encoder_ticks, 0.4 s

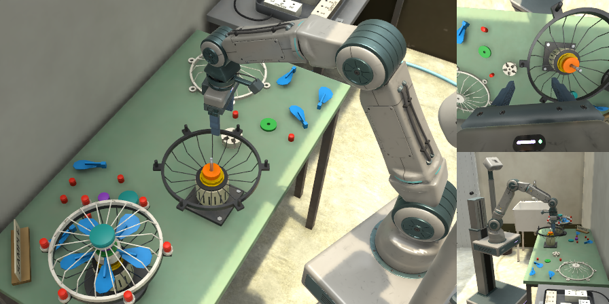R joints -25 24 -8 96 4 60 -15, 541 166 200, 0 0 -100, -52 85 0, 78. Torso joints 481. Base. Camera -208 715 1199, 51 -38 -77, -61 -80 0
1765,2318,1960,3143,2090,2734,1873,78,481,0,0,2048

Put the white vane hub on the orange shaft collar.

1854,2399,1956,3098,2105,2699,1764,78,481,0,0,2048
